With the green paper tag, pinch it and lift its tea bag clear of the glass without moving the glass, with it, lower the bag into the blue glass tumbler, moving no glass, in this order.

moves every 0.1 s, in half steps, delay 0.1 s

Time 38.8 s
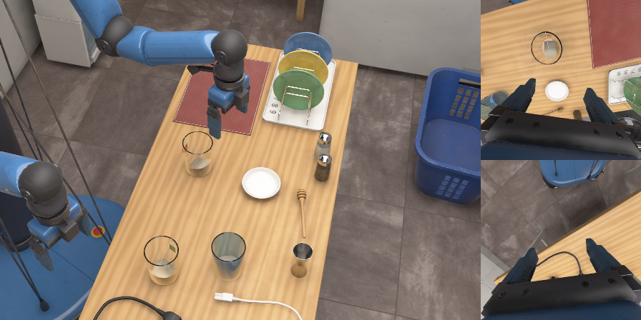C552 R418779415500600500560500580094e353743456 L502771497500600500560500580094e436736534

hold
L495500492500504500500
L490500479498512500500
L484500461496520498500
L476500448496526498500
L471500439496532498500
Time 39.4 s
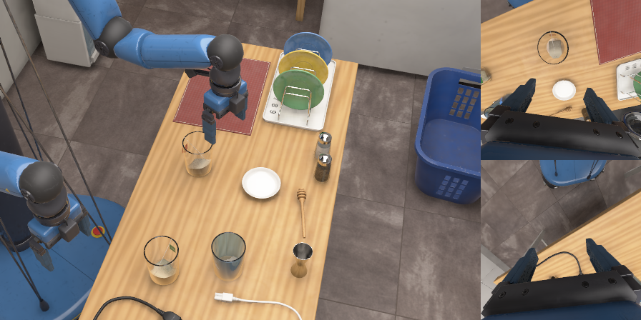C552 R418779416500600500560500580094e353743456 L500771491500600498569501572094e435736533

L471500433496536498500
L469502431494538499500
L469502431494538499500
L469502431494536499500
L469500431494536499500
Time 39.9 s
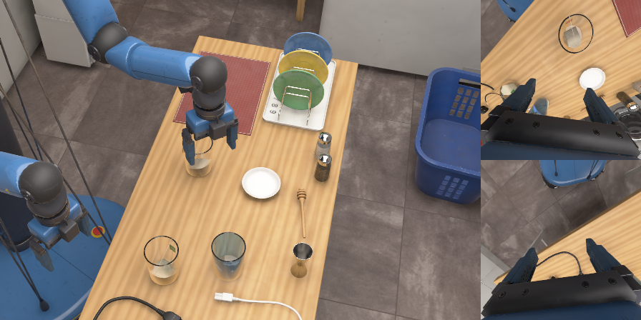C552 R418779415500600500560500580094e353743456 L491772472500600494590503544094e433735526

L469500431494538497500
L466500429494538499500
L466502429494536499500
L469500431494536499500
L469500431494538499500
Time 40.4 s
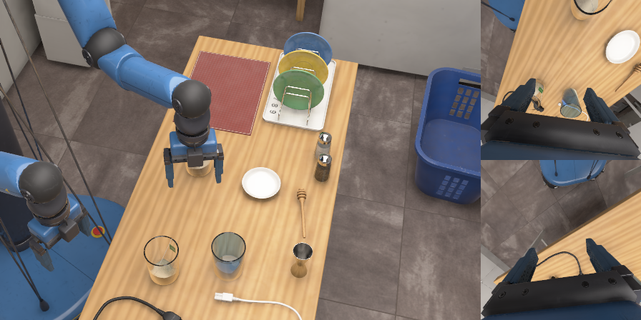C552 R418779415500600500560500580094e353743456 L482772453499599488599502510094e432732519

L469500431494538499500
L469502437494534499500
L474500444494528499500
L479498458496522498500
L487498473496516498500
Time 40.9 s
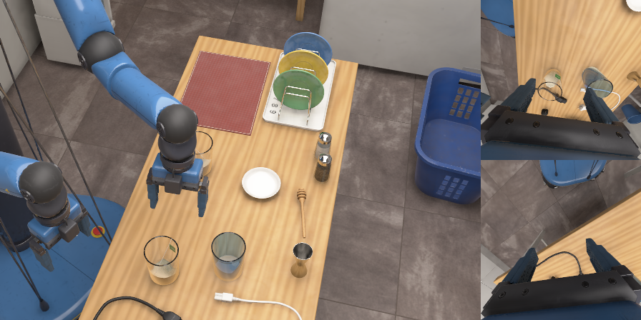C552 R418779415500600500560500580094e353743456 L475772435496599484598501478094e432728510

L492500485
L497500492498504500500
hold
hold
hold
hold
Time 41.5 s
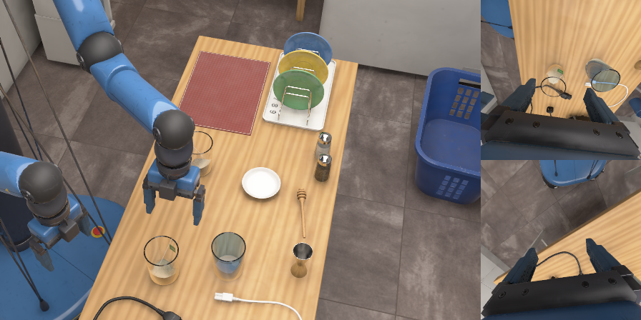C552 R418779415500600500560500580094e353743456 L473772432495598483596500472094e432726507

hold
L502518502496506502460
L505542506490514505460
L507566507485522508460
L509580505481528508460
L506582503481528508462
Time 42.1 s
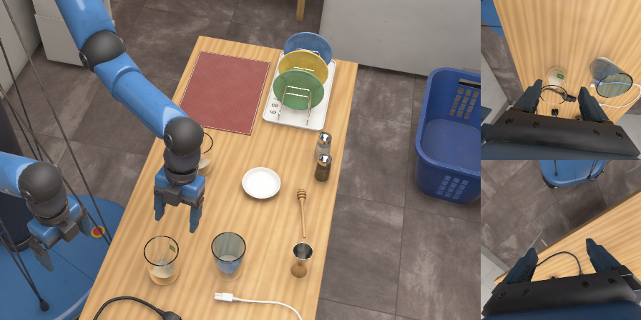C552 R418779415500600500560500580094e353743456 L474783433488596476592501460063e433728510

L502574498483524508500
L497556492486518505500
L493540491488514505500
L491524489492510503500
L493514491496506500500
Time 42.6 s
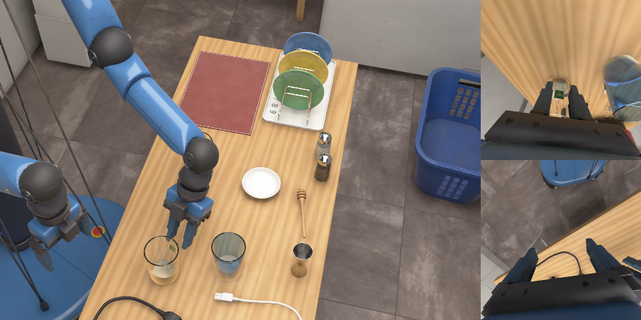C552 R418779415500600500560500580094e353743456 L474800432477591467583501444032e437725510

L495504492496504500500
L496502496
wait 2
L500500500
hold
L500500500500500500484
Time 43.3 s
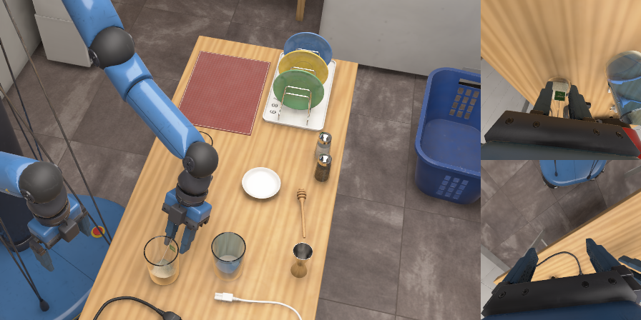C552 R418779415500600500560500580094e353743456 L473801430475591465581500442032e438724509

hold
hold
hold
hold
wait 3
L502486504
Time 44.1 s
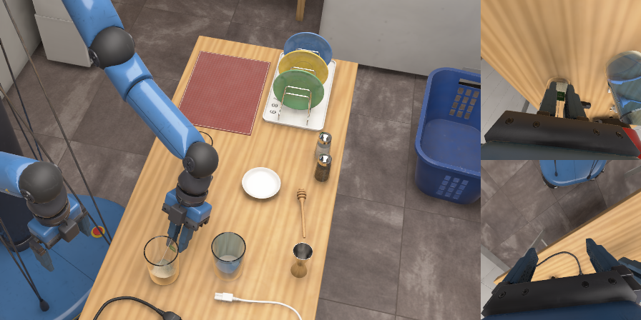C552 R418779415500600500560500580094e353743456 L473801430475591465581500442020e438724509

L505474508
L503460508
L503450506
L498442498
L493436491
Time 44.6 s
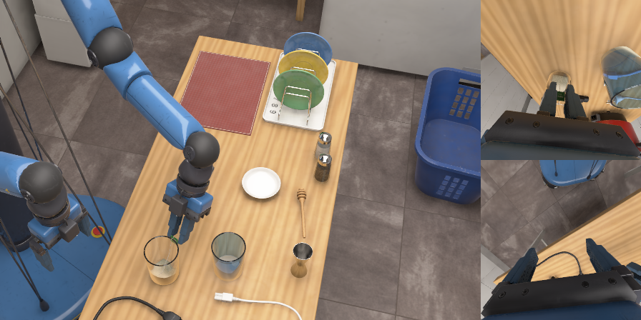C552 R418779415500600500560500580094e353743456 L474793432476591465581499442020e437727511

L486438479
L479442470
L477446468
L477446470
L484446480
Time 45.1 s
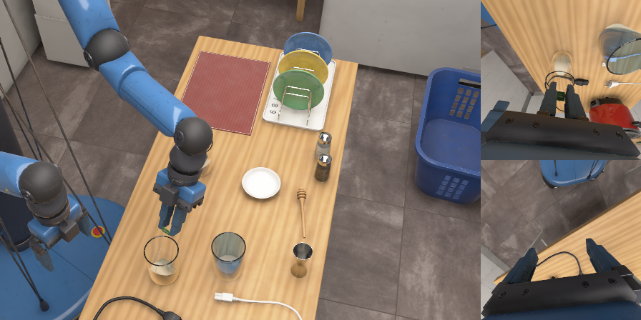C552 R418779415500600500560500580094e353743456 L470777426476591466581500442020e435726509

L491444487
L495440492
L498436498
L500432502
L502430500
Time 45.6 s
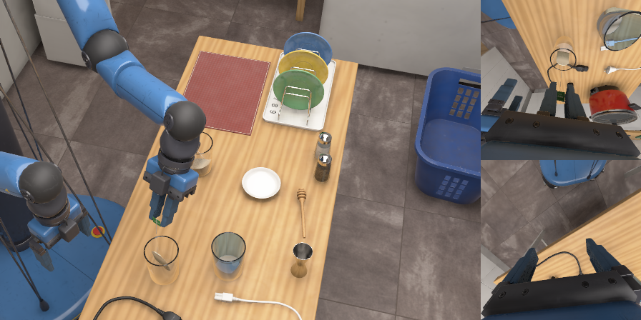C552 R418779415500600500560500580094e353743456 L467761422476591465581499442020e435724506

L506434499500496500500
L510438501500492500500
L518444502500488500500
L524450503500486500500
L531460505500480500500
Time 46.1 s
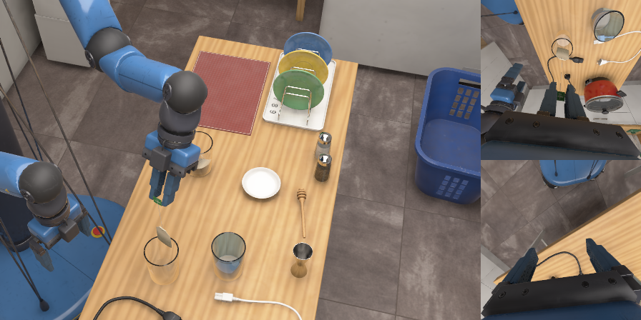C552 R418779415500600500560500580094e353743456 L470743422478591464584499446020e438720503

L539466504500476500500
L545476505500472500500
L549486505500468500500
L551494505500466500500
L553498504500466500500
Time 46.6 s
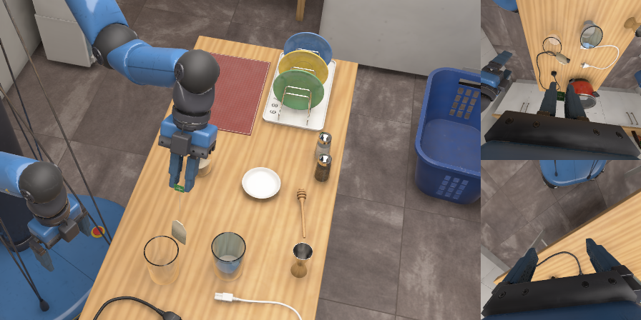C552 R418779415500600500560500580094e353743456 L481735424487591460595500468020e443717503

L553498504500466500500
L551500505500466500500
L545504503500468500500
L538506502500474500500
L532512503500478498500
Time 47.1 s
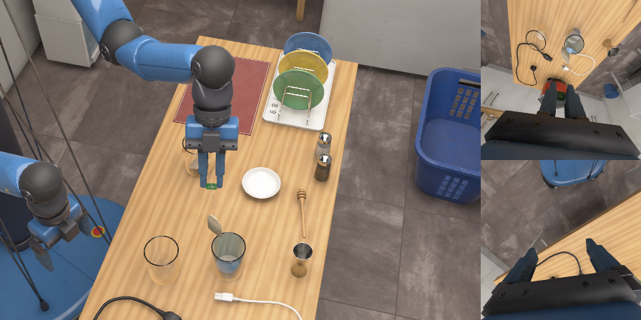C552 R418779415500600500560500580094e353743456 L495735425500591458600500500020e446715503

L526518503500482498500
L520520502500486500500
L514516501500490500500
L508508501
hold
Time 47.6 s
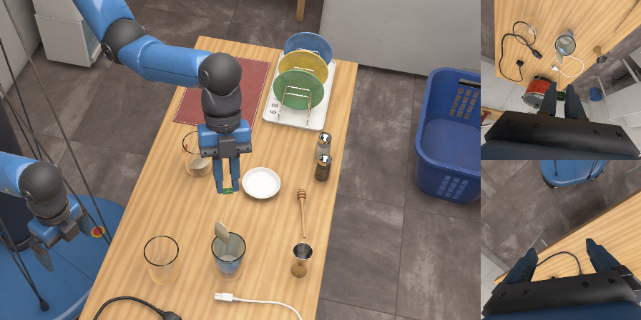C552 R418779415500600500560500580094e353743456 L502740425507591458599500516020e447715504

hold
hold
hold
hold
hold
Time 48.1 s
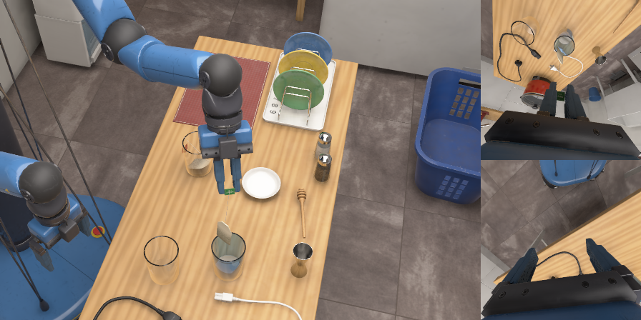C552 R418779415500600500560500580094e353743456 L502740425507591458599500516020e447715504

hold
hold
hold
hold
hold
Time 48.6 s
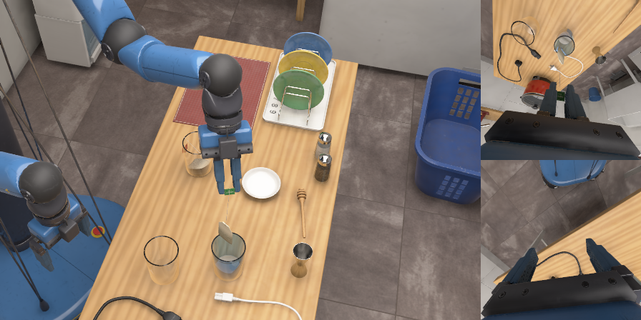C552 R418779415500600500560500580094e353743456 L502740425507591458599500516020e447715504

hold
hold
hold
hold
L498516500
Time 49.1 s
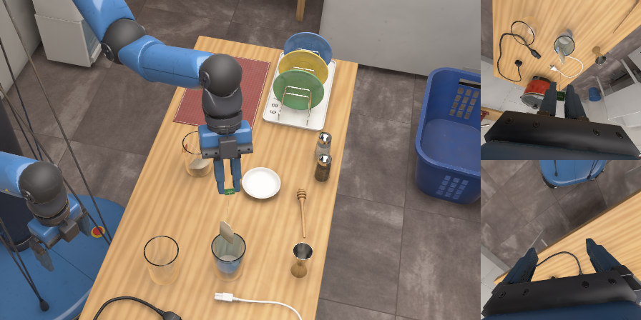C552 R418779415500600500560500580094e353743456 L502740425507591458599500516020e447715504

L498534500
L500552500
L500562500
L500568500
L498566500
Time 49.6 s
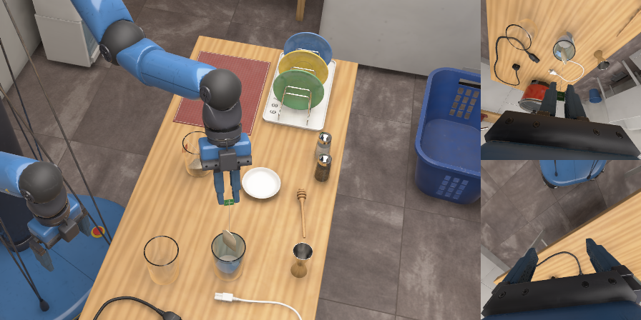C552 R418779415500600500560500580094e353743456 L502751425507591459599500516020e445718506

L498566502
L498566502
L498562504
L497558510
L496552523
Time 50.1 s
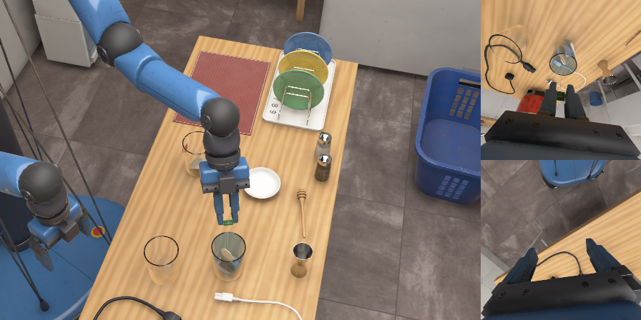C552 R418779415500600500560500580094e353743456 L502769426507591459599500516020e443721508

L495548533
L494546541
L492546541
L493554533
L496562521
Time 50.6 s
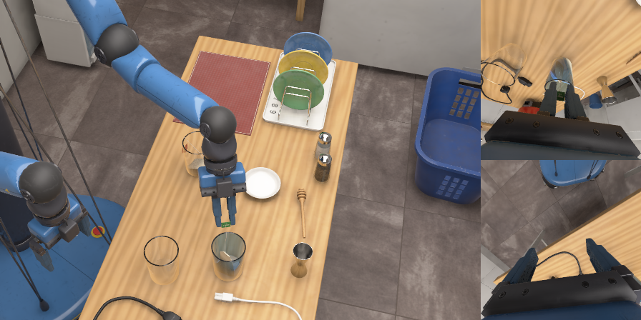C552 R418779415500600500560500580094e353743456 L500783434507591458599500516020e439727515

L499570508
L500572500
L502564496
L501554494
L500538496
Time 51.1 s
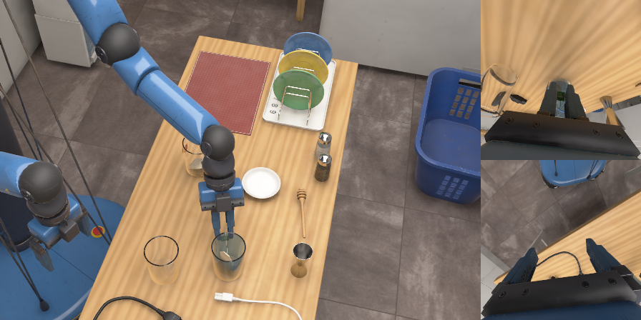C552 R418779415500600500560500580094e353743456 L500802437507591458599500516020e441726514

L498522500
L498510500
hold
L500498500
hold
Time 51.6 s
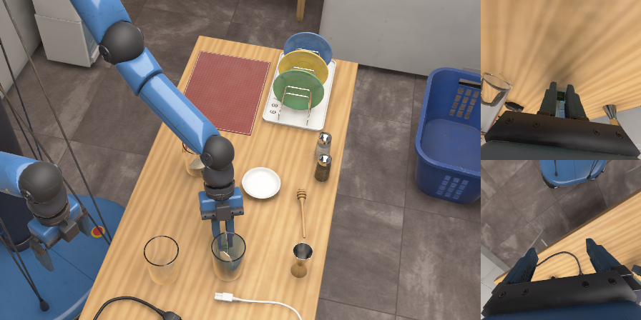C552 R418779415500600500560500580094e353743456 L500808436507591458599500516020e443723512

L500500500500500500520
hold
L500498500
hold
hold
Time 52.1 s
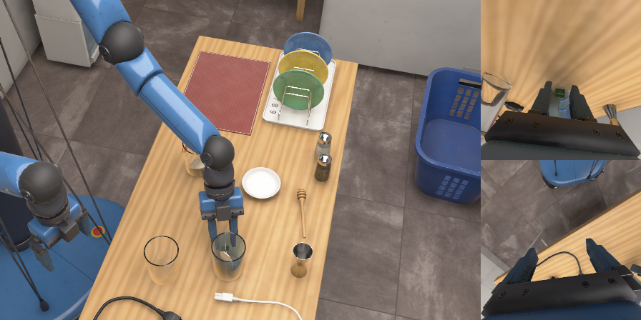C552 R418779415500600500560500580094e353743456 L500808436507591458599500516040e443723512

hold
hold
L499494510
L496486523
L495466531
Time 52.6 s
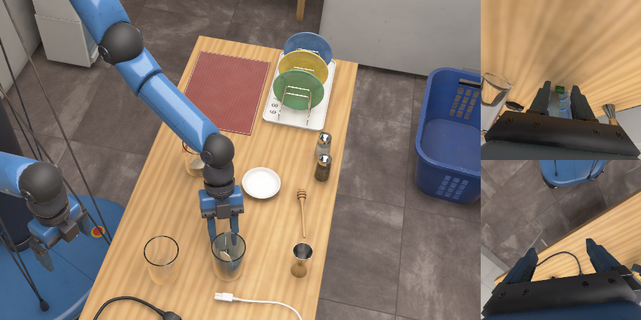C552 R418779415500600500560500580094e353743456 L500807437507591458599500516040e442724513

L495442533
L495422531
L495412527
L496414519
L497424514
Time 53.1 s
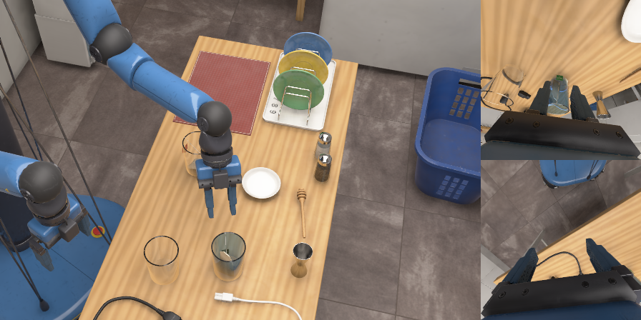C552 R418779416500600500560500580094e353743456 L498788446507591458599499516040e435733523

L499452508
L500482502
hold
hold
hold
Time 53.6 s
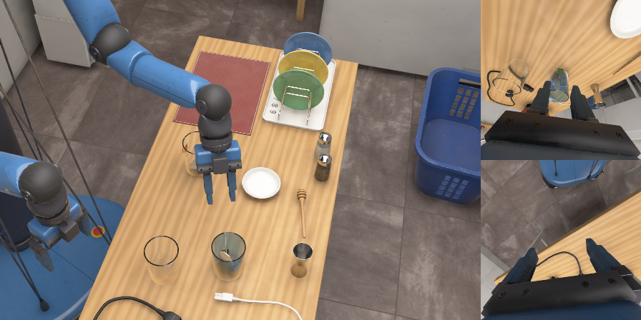C552 R418779415500600500560500580094e353743456 L498780447507591458599500516040e434734524

hold
hold
hold
hold
hold
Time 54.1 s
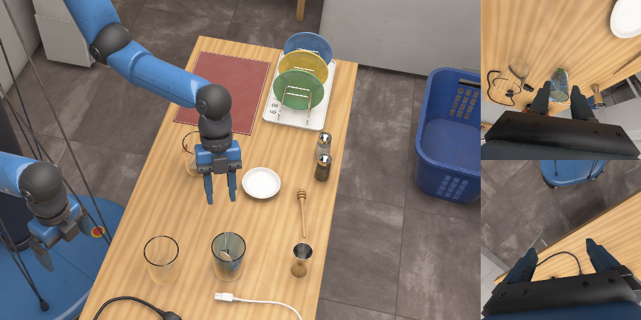C552 R418779415500600500560500580094e353743456 L498780447507591458599500516040e434733524

hold
hold
hold
hold
hold
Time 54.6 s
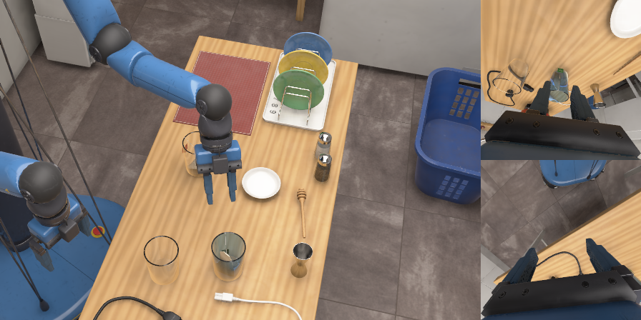C552 R418779415500600500560500580094e353743456 L498780447507591458599500516040e434733524

done
